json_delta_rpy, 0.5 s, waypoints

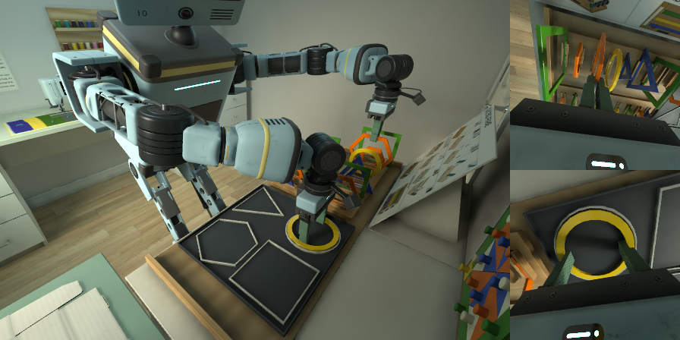R 619 -42 825, 2 0 -100, 2 -100 0, 80. L 622 332 948, 0 0 -100, -1 -100 0, 5. Base. Camera 790 -460 1253, -56 65 -51, 76 65 -1

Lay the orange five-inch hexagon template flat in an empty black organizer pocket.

{"right": {"position": {"x": 0.2, "y": -0.2, "z": 5.3}, "rotation": {"roll": -0.2, "pitch": 0.0, "yaw": 0.0}, "grip": 0.67}, "left": {"position": {"x": -63.3, "y": -5.1, "z": 55.0}, "rotation": {"roll": 0.1, "pitch": 0.6, "yaw": 2.0}, "grip": 0.00}}
